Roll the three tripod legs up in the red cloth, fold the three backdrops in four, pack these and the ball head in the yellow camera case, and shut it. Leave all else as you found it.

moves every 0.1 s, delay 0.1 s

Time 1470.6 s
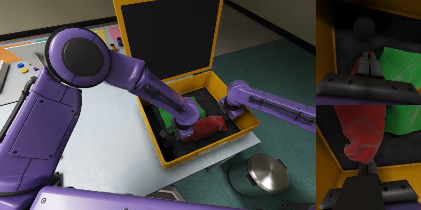C554 R586653337514599507457500590006e627576269 L528654313500600501463499593007e469539301 E506554

R502503494 L502503494
R503503493 L503502493
R503502493 L503502493
R502502492 L503502493
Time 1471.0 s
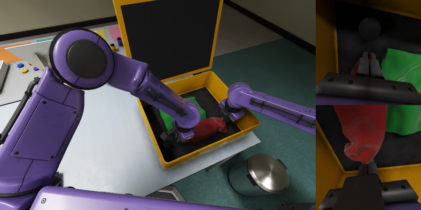C554 R587654335514599507457500590006e628576267 L529655311500600501463499593007e471540300 E506554

R502502493 L503502493
R503502493 L503502493
R503502493 L503502493e501503501
R503502493 L503502493e500505503
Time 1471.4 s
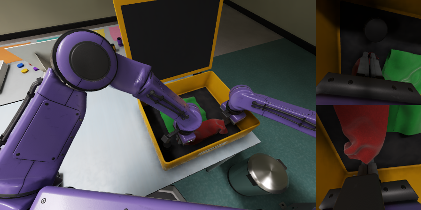C554 R588655333514599507457500590006e629577265 L530656309500600501463499593007e472540299 E506554

R502503493 L502502494e499506504
R502504495 L502504495e499506504
R501506496 L501505496
R501507497 L501506497
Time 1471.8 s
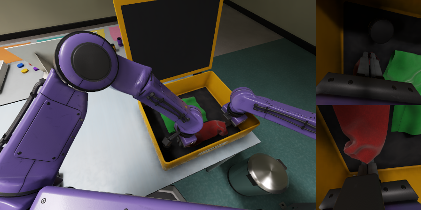C554 R589656331514599507457500590006e630577263 L530656307500600501463499593007e472541300 E506554

R500506498 L501505499
R500504499 L500504500e499507504
L500503500e497506505
R500502500
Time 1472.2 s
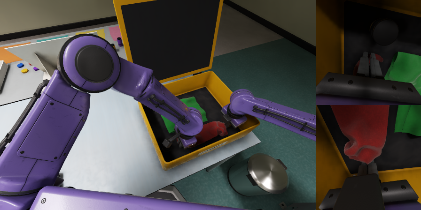C554 R589658330514599507457500590006e630577263 L531658306500600501463499593007e473542301 E506554

hold
hold
hold
hold
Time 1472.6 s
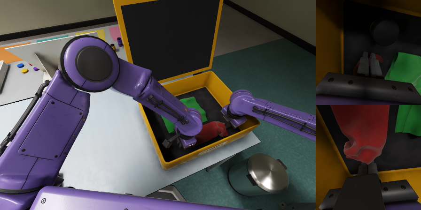C554 R589658330514599507457500590006e630577263 L531659306500600501463499593007e472544302 E506554

hold
R500500500500500500505 L500500500500500500505
hold
R500500500500500500506 L500500500500500500506
hold
